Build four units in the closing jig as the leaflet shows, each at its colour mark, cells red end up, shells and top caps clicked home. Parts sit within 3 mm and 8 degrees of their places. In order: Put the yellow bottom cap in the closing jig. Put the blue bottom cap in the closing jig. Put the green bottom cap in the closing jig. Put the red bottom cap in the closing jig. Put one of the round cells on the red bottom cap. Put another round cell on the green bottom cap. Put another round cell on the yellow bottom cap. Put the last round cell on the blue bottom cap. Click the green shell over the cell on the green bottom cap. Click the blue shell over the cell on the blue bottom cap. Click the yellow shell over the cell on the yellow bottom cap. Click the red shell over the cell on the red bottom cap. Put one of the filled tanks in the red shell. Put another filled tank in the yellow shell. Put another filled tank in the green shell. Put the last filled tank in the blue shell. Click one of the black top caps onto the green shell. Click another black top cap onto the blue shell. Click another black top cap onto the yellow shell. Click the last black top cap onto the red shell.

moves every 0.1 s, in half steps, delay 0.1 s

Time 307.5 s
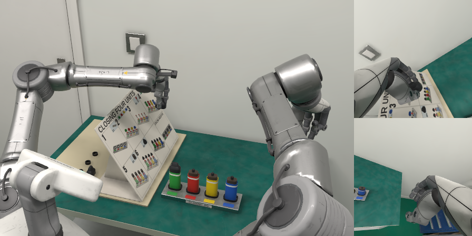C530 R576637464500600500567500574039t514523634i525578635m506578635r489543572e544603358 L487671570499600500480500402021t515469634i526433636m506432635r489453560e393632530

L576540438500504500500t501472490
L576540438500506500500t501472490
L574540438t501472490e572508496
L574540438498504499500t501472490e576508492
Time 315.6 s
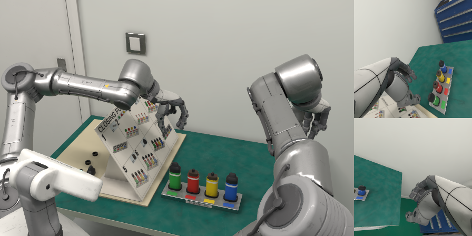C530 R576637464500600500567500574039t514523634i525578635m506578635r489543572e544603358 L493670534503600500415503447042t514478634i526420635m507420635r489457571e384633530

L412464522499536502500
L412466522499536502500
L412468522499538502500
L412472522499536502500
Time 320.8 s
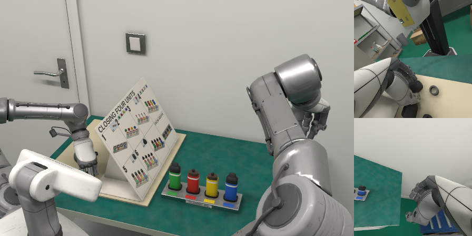C530 R576637464500600500567500574039t514523634i525578635m506578635r489543572e544603358 L417733543500600500452500588033t514474634i526426636m507425635r489457571e342654520

Lt500497500i500506500m500505500
Lt500497500i500506500m500505500
Lt501496500i499506500m500505500
Lt500501500i499500499m500505500
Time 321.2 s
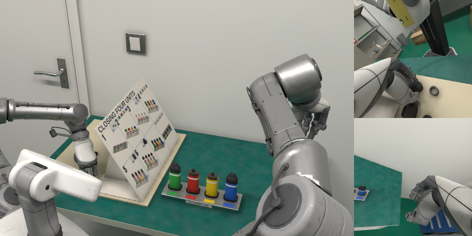C530 R576637464500600500567500574039t514523634i525578635m506578635r489543572e544603358 L417733542500600500452500588024t515472634i526432636m507431635r489457571e342654520

Lt500499500i499503499m500501500
L500496500t501488497i499508498m500504498r500500499
L500474500500496500500t502476494i498512497m500508496r500500497
L499448497500490500500t503469490i498515495m499512494
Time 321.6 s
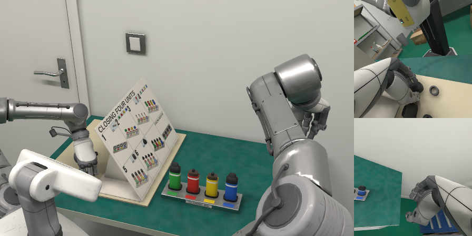C530 R576637464500600500567500574039t514523634i525578635m506578635r489543572e544603358 L417733543500600500452500587022t515472634i526434636m507433635r489457571e342654520

L498424499501482498500t503471490r500500497
L498406503501478498500t503471490i497517494m499513494r500500497
L495398508500476500500t503471490r500500497
L495396516499472502500t503471490r500500497
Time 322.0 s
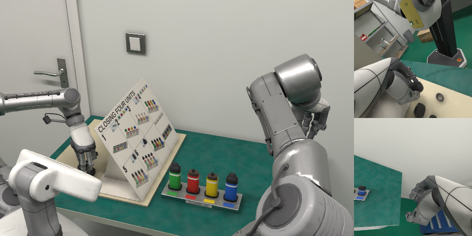C530 R576637464500600500567500574039t514523634i525578635m506578635r489543572e544603358 L417715543500600501440500580019t515470634i526434636m506434634r489456566e337652515

L494398520499470502500t503472490m500512495r500499497
L493398522498468499500t503472490r500499497
L496396524500466500500t503472490r500499497
L502396523500466500500t503472490r500499498
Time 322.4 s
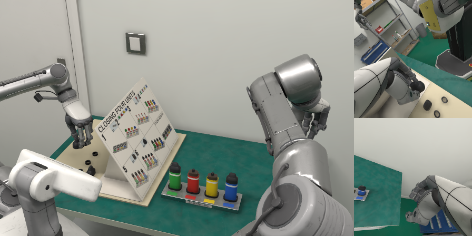C530 R576637464500600500567500574039t514523634i525578635m506578635r489543572e544603358 L415693548500600500423500564019t515470634i526434636m507434635r489456562e333649511

L510398521500466500500t503472490
L520400520500464500500t503472490r500498499
L536408518500462500500t503472490
L549420513500464500500t503472490m499511495e532480521
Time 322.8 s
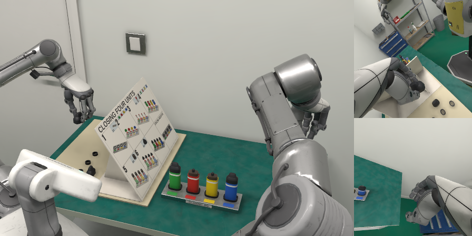C530 R576637464500600500567500574039t514523634i525578635m506578635r489543572e544603358 L418671554500600500409500541019t515470634i526434636m507434635r489454561e335647512

L566436505500464500500t503472490i497518493
L580452497502464501500t502472490
L589470491503464499500t502472490
L591482488501464498500t502472490m500511496
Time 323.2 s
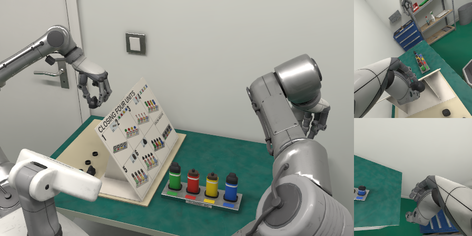C530 R576637464500600500567500574039t514523634i525578635m506578635r489543572e544603358 L433659555499600500401499514019t515469634i526434636m506434634r489453560e343643517

L592494486501466498500t502472490
L595500483503464499500t502472490
L595504478503464499500t502472490
L596508477501464498500t502472490e553480520
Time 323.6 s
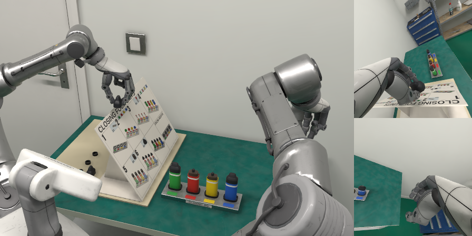C530 R576637464500600500567500574039t514523634i525578635m506578635r489543572e544603358 L453657552499600500401499487019t515470634i526434636m507434635r489453560e352640522

L592512476501464498500t502472490
L589516477501466498500t502472490
L593520475502466497500t502472490
L594522473503464499500t502472490
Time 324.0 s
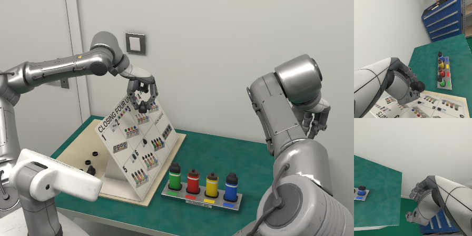C530 R576637464500600500567500574039t514523634i525578635m506578635r489543572e544603358 L473660547499600499408499461019t515470634i526434636m507434635r489453560e364636526

L594524468503464499500t502472490e590480516
L596526467503464499500t502472490e595480512
L595530464501464498500t502472490e604484508
L593532463501466498500t502472490e608486503
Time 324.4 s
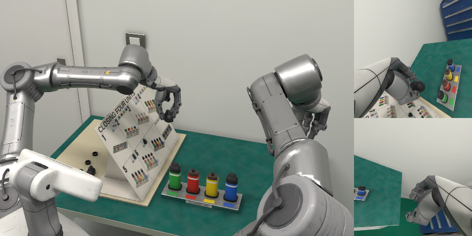C530 R576637464500600500567500574039t514523634i525578635m506578635r489543572e544603358 L494665541499600500422499437019t515470634i526434636m507434635r489453560e383632529

L592538462503466499500t502472490
L590542461503466499500t502472490
L587550458501468498500t502472490
L584556459501468498500t502472490
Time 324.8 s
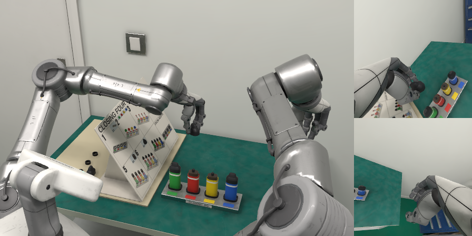C530 R576637464500600500567500574039t514523634i525578635m506578635r489543572e544603358 L514674533500600500441500419019t515470634i526434636m507434635r489453560e407630529

L568570465500470500500t502472490e602516483
L551582473500474500500t502472490e585524486
L530588484503476499500t502472490i496519493e563534495
L513586492501480498500t502472490e544538502
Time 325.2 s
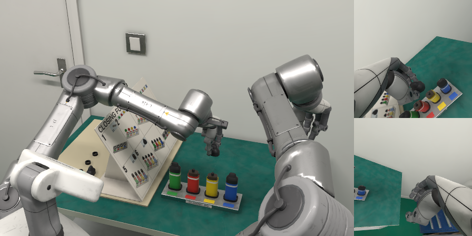C530 R577637464500600500567500574039t514523634i525578635m506578635r489543572e544603358 L528690526499600500460499408019t515470634i526434636m507434635r489453560e428633525

L502566497501486498500t502472490
L497544498501492498500t502472490
L496524499500496500500t501479494i497515495m500507498
L497510501500498500500t501480494m500506498
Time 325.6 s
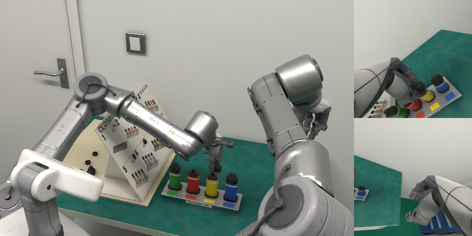C530 R576637464500600500567500574039t514523634i525578635m506578635r489543572e544603358 L529704526500600500469500405019t515470634i526434636m507434635r489453560e435639526

L497502501t501480494
Lt501480494m500507497
Lt501480494
Lt501480494
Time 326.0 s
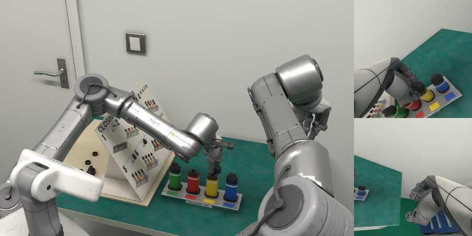C530 R576637464500600500567500574039t514523634i525578635m506578635r489543572e544603358 L529704526500600500469500405020t515470634i526434636m507434635r489453560e435640526

Lt501479494
Lt501479494
L498500499t501479494
Lt501479494
L496500499t501479494
Lt501479494
